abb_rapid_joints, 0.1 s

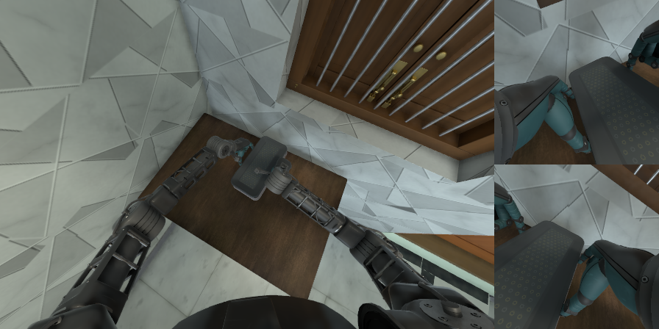R joints 10 27 -44 108 -11 -87 87, 462 -171 855, 5 7 -100, 77 -63 0, 66, tips 15 -10 123, 16 98 126, 7 43 74, -10 40 66. L joints 41 13 -61 65 55 -44 4, 562 -42 842, -18 -21 -96, -79 62 2, 67, tips 12 10 122, 15 -100 125, 7 -44 74, -10 -41 66. Torso joints 466. Base. Head -6 69. Camera 215 -6 1604, 36 -4 -93, -10 -99 0
T_ROB_R: MoveAbsJ [9.5,27.3,-44.2,107.5,-10.5,-87.3,87.4], vmax, fine, tool0;
T_ROB_R: g_MoveTo 65.9;
T_ROB_R: Set_thumb [15.1,-10.4,122.7];
T_ROB_R: Set_index [15.8,97.8,125.6];
T_ROB_R: Set_middle [6.5,43.3,74.4];
T_ROB_R: Set_ring [-9.8,40.1,65.8];
T_ROB_L: MoveAbsJ [40.5,13.1,-60.6,65.4,55.0,-44.0,4.1], vmax, fine, tool0;
T_ROB_L: g_MoveTo 66.7;
T_ROB_L: Set_thumb [11.6,10.1,122.2];
T_ROB_L: Set_index [15.1,-99.6,125.1];
T_ROB_L: Set_middle [6.5,-43.6,73.8];
T_ROB_L: Set_ring [-9.9,-40.5,65.9];
Set_torso [466.2];
Set_base [0.0,0.0,0.0];
Set_head [-5.8,68.7];

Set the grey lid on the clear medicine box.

T_ROB_R: MoveAbsJ [10.9,26.0,-44.6,105.9,-10.4,-88.4,86.3], vmax, fine, tool0;
T_ROB_R: g_MoveTo 63.0;
T_ROB_R: Set_thumb [26.7,-8.9,122.8];
T_ROB_R: Set_index [20.5,95.5,126.6];
T_ROB_R: Set_middle [6.5,43.3,74.0];
T_ROB_R: Set_ring [-9.8,40.1,65.4];
T_ROB_L: MoveAbsJ [40.3,11.6,-60.2,62.4,59.3,-42.9,-0.1], vmax, fine, tool0;
T_ROB_L: g_MoveTo 51.8;
T_ROB_L: Set_thumb [18.9,8.6,123.0];
T_ROB_L: Set_index [20.7,-91.4,127.2];
T_ROB_L: Set_middle [6.5,-43.6,73.2];
T_ROB_L: Set_ring [-9.9,-40.6,65.5];
Set_base [0.0,0.1,0.0];
Set_head [-5.9,68.6];
